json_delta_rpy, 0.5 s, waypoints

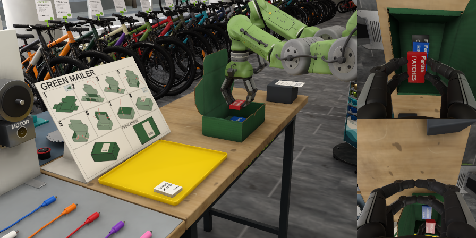R 569 -315 991, 10 0 -99, -99 1 -10, 0, tips 18 -8 130, 18 5 130, -18 7 130, -18 -6 130. L 521 -84 941, 0 1 -100, 100 2 0, 35, tips 19 26 146, 18 -25 146, -18 -25 146, -18 26 146. Base. Camera 18 1109 1341, 50 -80 -34, -85 -52 -4

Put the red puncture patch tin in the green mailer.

{"right": {"position": {"x": 0.6, "y": 0.3, "z": 0.2}, "rotation": {"roll": -0.1, "pitch": 0.0, "yaw": 0.0}, "thumb": {"thumb_x": 0.0, "thumb_y": 1.5, "thumb_z": -0.7}, "index": {"index_x": 0.0, "index_y": -3.1, "index_z": -2.0}, "middle": {"middle_x": 0.0, "middle_y": -2.8, "middle_z": -1.0}, "ring": {"ring_x": 0.0, "ring_y": 2.3, "ring_z": -1.2}}, "left": {"position": {"x": 5.6, "y": 0.3, "z": -56.1}, "rotation": {"roll": -0.5, "pitch": -0.1, "yaw": 0.0}, "grip": 0.17, "thumb": {"thumb_x": 0.0, "thumb_y": -2.0, "thumb_z": -1.0}, "index": {"index_x": 0.0, "index_y": 4.0, "index_z": -1.0}, "middle": {"middle_x": 0.0, "middle_y": 4.0, "middle_z": -1.0}, "ring": {"ring_x": 0.0, "ring_y": -4.0, "ring_z": -1.0}}}
